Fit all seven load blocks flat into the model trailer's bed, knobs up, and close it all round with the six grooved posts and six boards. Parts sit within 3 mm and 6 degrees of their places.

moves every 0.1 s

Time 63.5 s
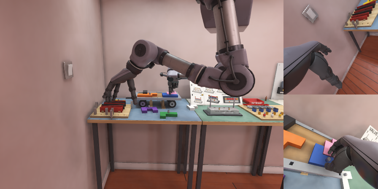C515 R560571567496600506528495596030t515524624i523570625m505569625r489540566l473537559e621522492 L483545414497600491587498451096t515512623i526395624m505394625r484394622l460398603e577519378

R520487497499494499500t500506499i500498500m500497499
R533496496498491499500t500501500i500499500m500498500
R541505496498489499500m500499500
R546511495498488498500t501506499i500496499m500496499r500500499l500500499
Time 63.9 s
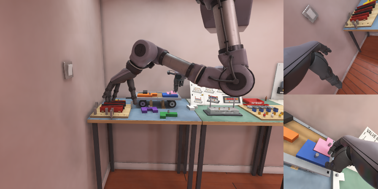C515 R572569565496600504516497599026t515526624i522568625m505566625r489540566l473537559e638518493 L483545414497600491587498451096t515512623i526395624m505394625r484394622l460398603e577519377

R547515494498488498500t500500501i500499500m500499500r500500501l500500501
R545519494498488498500t500501500m500499500r500500501l500500501
R543523495499488498500t500508498i500496499m500496499r500500499l500500499
R532526496499491499500t500499500i500499500m500501500r500500499l500500499
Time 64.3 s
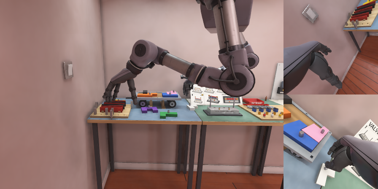C515 R592577563499600501498499600020t515530624i522566625m505564625r489540566l473537560e660507496 L484545415497600491587498451096t515512623i526395624m505394625r484394622l460398603e577519377

R521527497499494499500t500498501r500501500
R511523499i500502501r500500501l500500501
R504515499500499500500
R500508499
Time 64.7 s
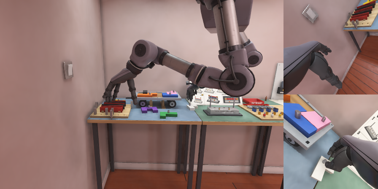C515 R598586562500600500492500600023t515528625i522566625m505565625r489540566l473537559e663505497 L484545414497600491587498451096t515512623i526395624m505394625r484394622l460398603e577519378

hold
R500500501
hold
hold
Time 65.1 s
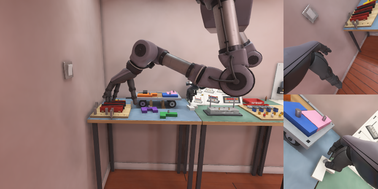C515 R598587562500600500492500600023t515528625i522566625m505566625r489540566l473537560e662505497 L484545415497600491587498451096t515512623i526395624m505394625r484394622l460398603e577519378

hold
R500504500
R500509501
R500514501500499500500
